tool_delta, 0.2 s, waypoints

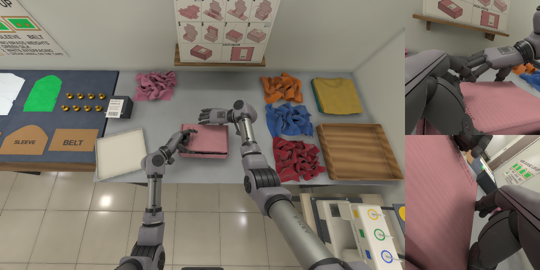R 45 793 379, -27 93 25, -96 -28 0, 96, tips 15 -13 123, 26 107 124, 5 107 126, -16 106 122, -40 102 103. L -42 738 254, 79 60 12, -3 23 -97, 58, tips 9 5 123, 25 -92 126, 5 -44 74, -11 -41 66, -27 -38 60. Base. Head 0 69. Camera 1654, 0 93 36, 100 0 0

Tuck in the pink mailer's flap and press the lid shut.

R502499501500500499500t500501500i500500501m500500500r500500500l500500501 L492507504492498488486t507485502i500500500m500500500r500500500l500501500 B500500500 E499500
